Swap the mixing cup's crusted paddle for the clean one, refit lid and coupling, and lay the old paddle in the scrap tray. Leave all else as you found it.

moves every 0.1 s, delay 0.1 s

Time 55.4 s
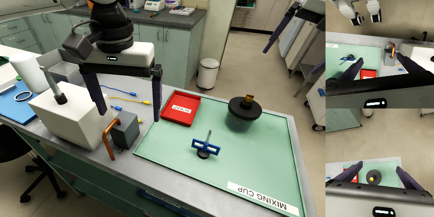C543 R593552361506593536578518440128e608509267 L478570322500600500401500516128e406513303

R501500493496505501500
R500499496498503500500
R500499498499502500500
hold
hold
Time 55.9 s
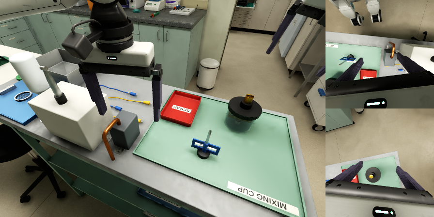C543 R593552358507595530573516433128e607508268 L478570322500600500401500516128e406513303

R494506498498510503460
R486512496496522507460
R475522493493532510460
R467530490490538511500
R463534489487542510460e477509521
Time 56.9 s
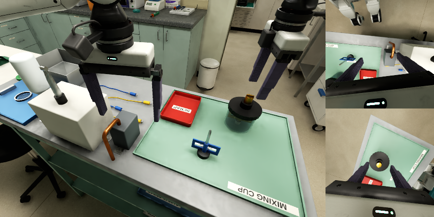C543 R570572351500600500478500402059e594514281 L478570322500600500401500516128e406513303

hold
hold
hold
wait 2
R500505503
R500511505
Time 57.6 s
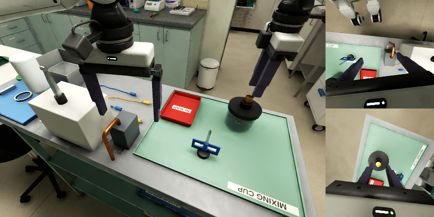C543 R570572351500600500477500403048e593515281 L478570322500600500401500516128e406513303

R499520504
R499525502
R500522500
R501514500
R500507500
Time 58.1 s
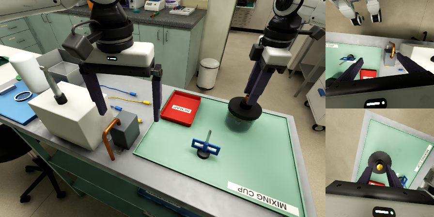C543 R570583353500600500476500403048e594520282 L478570322500600500401500516128e406513303

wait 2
R500500500500500500460
R500500500500500500460
R500500500500500500460
hold
R500500500500500500462
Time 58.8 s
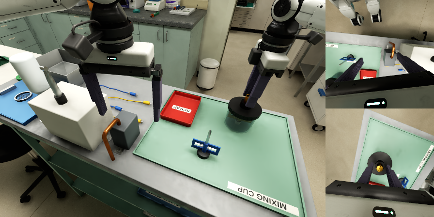C543 R570584353500600500476500403027e594520282 L478570322500600500401500516128e406513303

hold
hold
hold
R500496500 L507500503502503498500
R500492500 L515501507504507495500
R500484500 L527502512508513492500
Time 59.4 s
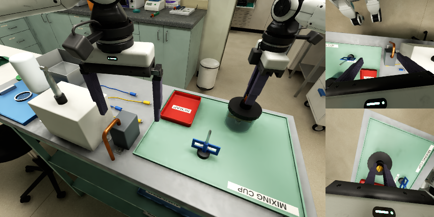C543 R570583353500600500476500403023e594519282 L480570323502600502402502519128e406513303

R500479496 L539502517511519489500
R504482482e517487485 L546502520513522486500
R509489465e533488474 L548502522514523485500
R511496454e540494468 L550500521514523485500
R511502450e539499466 L550499521514523485500
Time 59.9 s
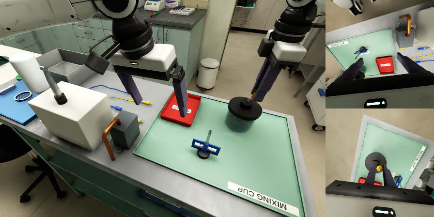C543 R572575343501600501477501403023e606514272 L502571333529594517418515556128e411520307

R510510451e535504466 L549500521515523484500
R509519456e530509469 L549500520515523484500
R507533468e521514479 L549500519514524485500
R504544481e513518489 L549499519514524485500
R501550492e507520497 L546502518514523484500
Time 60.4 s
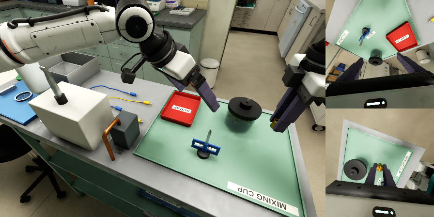C543 R577586321500600500477500403023e620520259 L529571343561577519456514589128e418532311

R500549498e504519500 L543506516514522484500
R500542499e501517503 L539516513512518487500
R500533500e500513503 L535526511508512491500
R500522500e499507503 L527536508504506495500
R500514500500500500525 L519542505
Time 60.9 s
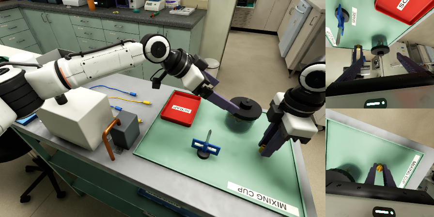C543 R577609319500600499477499403023e620528260 L551579350581558508490501599128e430549312

L511534502
R500501500 L506522501
L503510501
L501503500
hold
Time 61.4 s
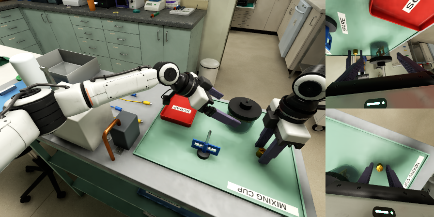C543 R577611320500600500477500403048e620529260 L556593351582557508490500599128e434556311

hold
hold
R500497500500514500508 L504503501
R500492500500529500500 L510507501
R500485500501541500500 L519514502
R500479500501549500500e501489496 L527519503
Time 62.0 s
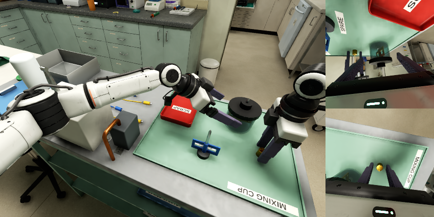C543 R577609319500600500450500414048e620528260 L559595352582557508490500599128e439557310

R501472500500553500500e500484496 L529520503
R500467500499553501500e499484497 L527519503
R499464501500553501500e498484498 L520514503
R499464503500553500500e496483500 L513509501501500500460
R498466509499554500500e492483505 L506504501501500500460
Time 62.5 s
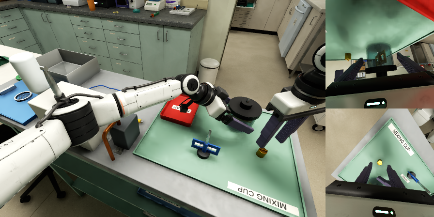C543 R577592320500600501400500495056e620519258 L572604353582557508490500600128e454561307

R497469515499554500500e488484510 L501501501500500500460
R495476523499553500500e483486516
R494483529500553500500e479488520 L500500500500500500460
R493491533500553500500e476491522 L500500500500500500490
R492497535500553500500e474495523 L500500500500500500490
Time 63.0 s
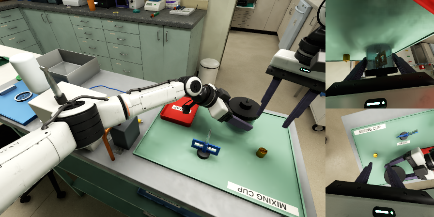C543 R574578331500600500443500582056e610511267 L573605353582557508490500600095e455561307

R492500535501553500500e473498524 L500501500500500500490
R493501534501553499500e472500522
R494502530501553499500e473501520
R495502524501552500500e477501516
R497501517501545500500e484500509
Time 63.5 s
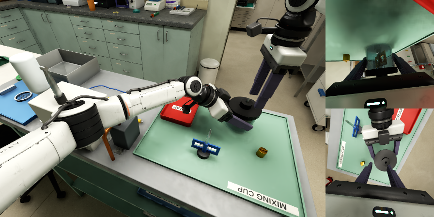C543 R570578349500600499539501592056e595511279 L573605353582557508490500600095e455561307

R499500510501534500500
R500500505501519500500
hold
hold
hold
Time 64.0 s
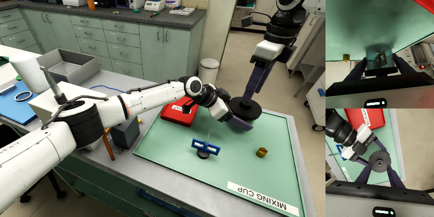C543 R570578353500600500573500568056e592511281 L573605353582557508490500600095e455561307

hold
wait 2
R500505500500500500492
R500511500
R500518501
R500522501
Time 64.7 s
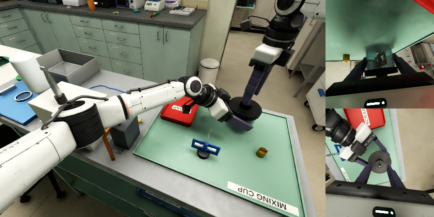C543 R570583353500600500573500568051e593513281 L573605353582557508490500600095e455561307

R500520500
R500514500
R500506500
hold
R500500500
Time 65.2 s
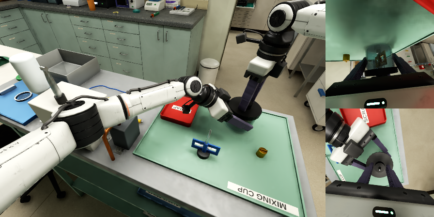C543 R570589353500600500573500568048e593516282 L573605353582557508490500600095e455561307

R500500500500500500460
R500500500500500500460
R500500500500500500460
hold
R500500500499500500490
R500500500499500500490
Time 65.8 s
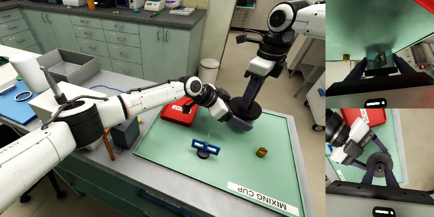C543 R570589353500600500573500568035e593516282 L573605353582557508490500600095e455561307

R500500500500500500490
hold
hold
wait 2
R500500501500487500500 L500502500
R500499501500473500500e499499500 L500503500
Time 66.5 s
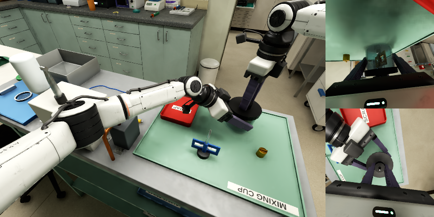C543 R570589353500600500572500570035e593517282 L573605353582557508490500599095e455561307

R500499500500461500500
R500499500500454500500
R500499500500450500500
R500499500500449500500e500501501
R500499500500450500500
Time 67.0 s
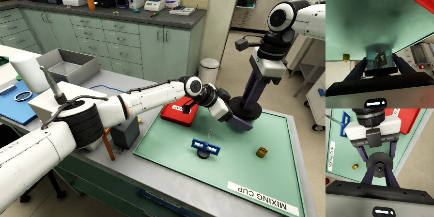C543 R570589353500600500500500600035e594518282 L573605353582557508490500600095e455561307

R500499500500450500500
R500499500500450500500
R500499500500450500500e499501502
R500499500500450500500
R500499500500450500500
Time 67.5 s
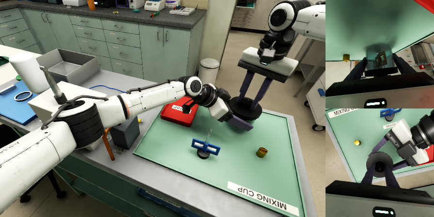C543 R570589353500600500419500558035e594519282 L573604353582557508490500600095e455561307

R500499500500449500500
R500499500500449500500e500500500
R500499500500450500500
R500499500500450500500
R500499500500450500500
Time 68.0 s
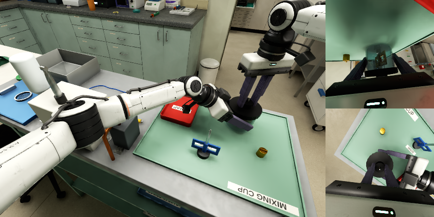C543 R570588353500600500406500467035e595521282 L573604353582557508490500600095e455561307

R500499500500450500500e500500500
R500499500500450500500
R501499500500450500500
R501499500500450500500
R501499500500450500500e501500499
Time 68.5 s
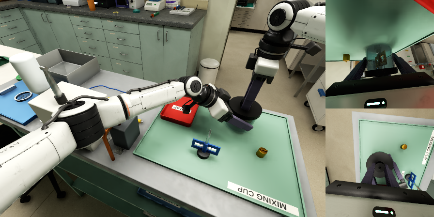C543 R570588353500600500472500404035e595523282 L573605353582557508490500600095e455561307

R501499500500450500500
R501499500500449500500
R501499500500449500500e501500499
R500499501500451500500
R500499501500459500500
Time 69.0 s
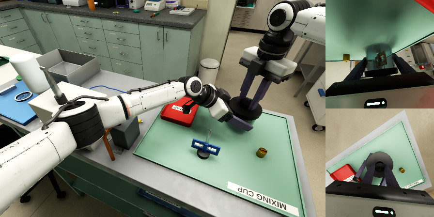C543 R570589353500600500562500422035e595524282 L573605353582557508490500600095e455561307

R500499501500468500500
R500499500500482500500
R500499500500494500500
hold
hold
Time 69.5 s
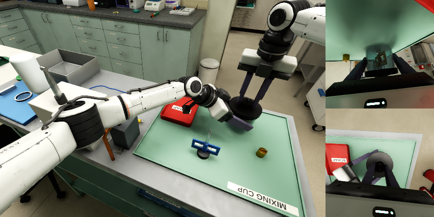C543 R570588353500600500587500451035e595525282 L573605353582557508490500600095e455561307

R500499501500500500512
hold
hold
hold
R500501499500507500500
R500501500500519500500
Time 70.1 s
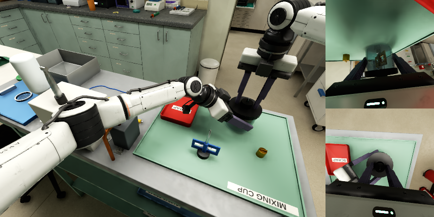C543 R570588353500600500585500448047e595524282 L573605353582557508490500600095e455561307

R500501500500532500500e500497499
R500501500500543500500
R500500500500549501500
R501500500500551501500e500497500
R501500500500551500500
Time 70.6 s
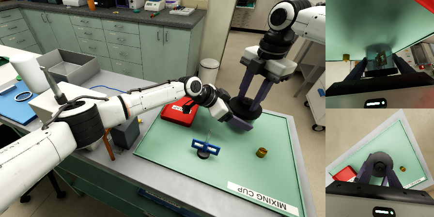C543 R570588353500600500523500403047e595523282 L573605353582557508490500600095e455561307

R500500500500551500500
R500501500499551500500e498497500
R500501500499551500500
R499500501500551500500
R500500500500551500500e500496499
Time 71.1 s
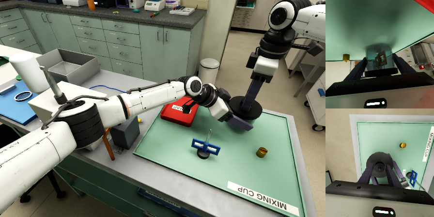C543 R570588353500600500433500426047e595522282 L573604353582557508490500600095e455561307

R500500500500551500500
R500500501500551500500
R500501500500551500500
R500500500500551500500e499496500
R500500500500551500500
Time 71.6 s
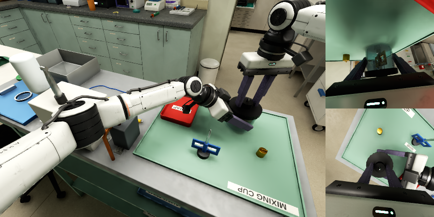C543 R570588353500600500401500513047e595520282 L573605353582557508490500600095e455561307

R500500501500551500500
R500501500500551500500e498496501
R500500500500551500500
R500499500500551501500
R500500500500551501500e499496500
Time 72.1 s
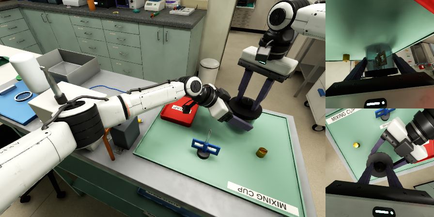C543 R570588353500600500455500589047e594519282 L573605353582557508490500600095e455561307

R501501501500551500500
R500500501500551500500
R500500500500546500500e499495499
R500500500500538500500
R500500500500526500500
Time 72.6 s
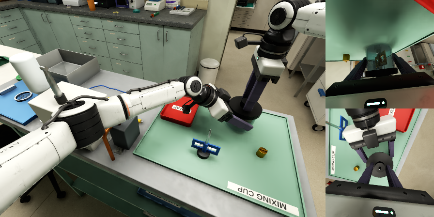C543 R570588353500600500539500592047e593517282 L573605353582557508490500600095e455561307

hold
R501501500500502500500
hold
R500500501500500500460
R500500501500500500460
R500500500500500500460
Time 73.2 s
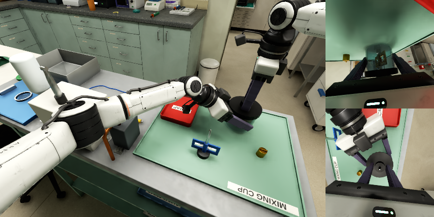C543 R570588353500600500549500587047e593517282 L573605353582557508490500600095e455561307

hold
hold
R500501500500500500490
R500500500500493500490
R500500500500481500490
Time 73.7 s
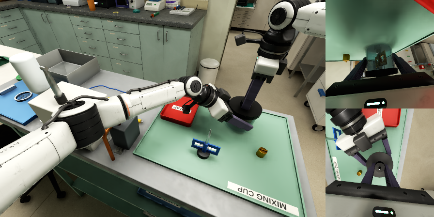C543 R570588353500600500548500588035e593517282 L573605353582557508490500600095e455561307

R500500500500467500500
R500499500500457500500e500501501
R500499500500451500500
R500499500500449500500
R500499500500449500500e500502501
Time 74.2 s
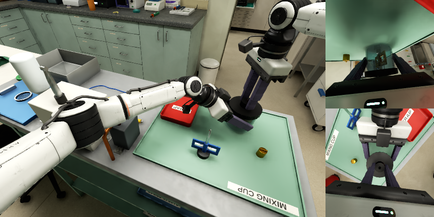C543 R570588353500600500477500597035e594518282 L573604353582557508490500600095e455561307

R500498500500449500500
R500498500500449500500
R500498500500449500500e500501501
R500498500500449500500
R500497500500449500500
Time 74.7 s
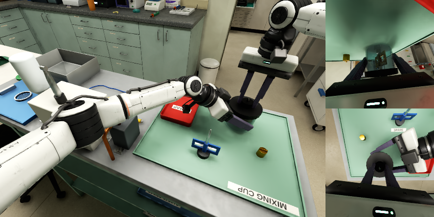C543 R570588353500600500407500536035e595520282 L573604353582557508490500600095e455561307

R500497500500449500500
R500497500500449500500e500500500
R500497500500449500500
R500496500500449500500
R500496500500450500500e500500500
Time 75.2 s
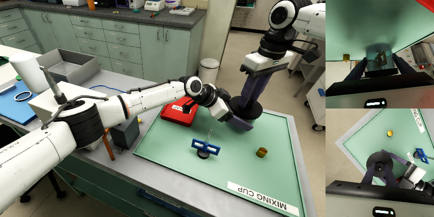C543 R570588353500600500417500444035e595522282 L573604353582557508490500600095e455561307

R500496500500450500500e499499501
R500496500500449500500e500501500 L499504500
R500497500500449500500 L499504500
R500497500500449500500e500500500
R500497500500449500500
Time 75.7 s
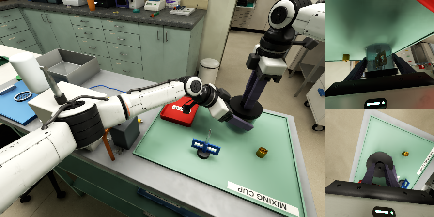C543 R570587353500600500498500400035e595523282 L573604353582557508490500600095e455561307

R500496500500449500500
R500496500500449500500e500499500
R500496500500453500500e499498501
R500496500500462500500e499499501
R500499500500475500500
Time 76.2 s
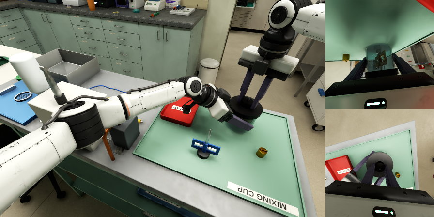C543 R570586353500600500578500438035e595523282 L573605353582557508490500600095e455561307

R500502500500488500500
hold
hold
R500501500
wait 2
R501501500
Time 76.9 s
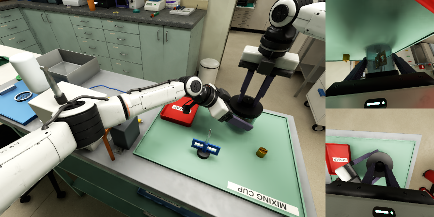C543 R570586353500600500588500452035e595523282 L573605353582557508490500600095e455561307

hold
hold
hold
R500494500
R500487500
R499475501
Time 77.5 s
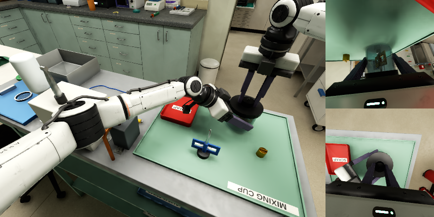C543 R570585353500600500587500452035e595522282 L573604353582557508490500600095e455561307

R503467499 L499504500500500500533
R518472491
R535484483e525491482
R546494479e533496476 L501501500
R548498477e533500474
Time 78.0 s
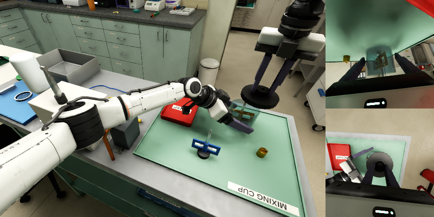C543 R580572348500600501588500452035e603517275 L573606353582557508490500600128e455561307

R547500477e529502476
R543500479499500500500e524503477 L500499500
R532500484e516501484 L499494501500499500500
R520500490 L499486501500497500500
R509500496 L497474501500495501500e491480509
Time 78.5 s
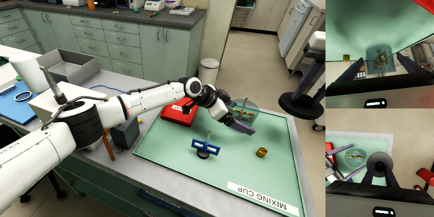C543 R602573337500600500588500452035e615518264 L573604353582557509489500599128e453560308

L496464500500494501460e486472510
L496458497499492501460e485468509
L495461493499489501460
L496474493499484502500e490477504
L497488496498480502500e499490501
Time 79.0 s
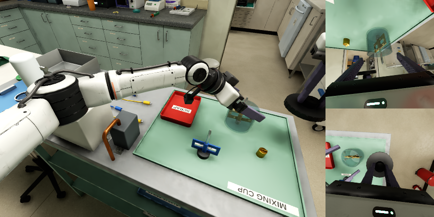C543 R603573337500600500588500452035e615518264 L570584352578559522472500596118e447544312

R500500500 L497494498498476501460
L497495498498475501460
L496495496499474501477
L495495495499474502500
L495496494499475502500
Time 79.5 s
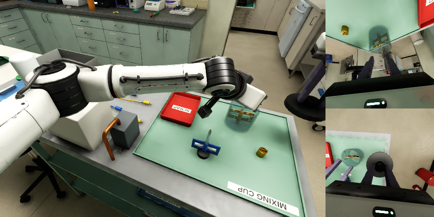C543 R603572337500600500588500452035e615518264 L568581350559562552433501574044e455542311

L496497494499477501500e530493492
L496498495499483501500e524492493
L497499496499489501500
L498500498499494501500
hold
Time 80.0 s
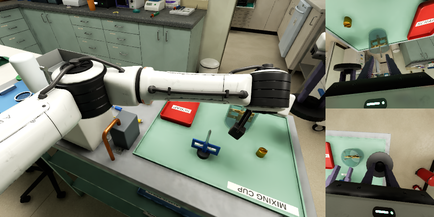C543 R603573337500600500588500452035e615518264 L566580347538564567413500549044e466539308

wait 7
R500499500
hold
hold
hold
L502504503500500500486
L504508508
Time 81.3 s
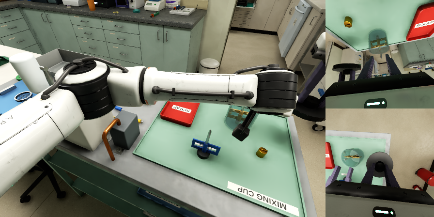C543 R603572337500600500588500452035e615518264 L567580347537564567413500549044e467539308

L507512513
L509515515
L508513513
L505509509
L502504504
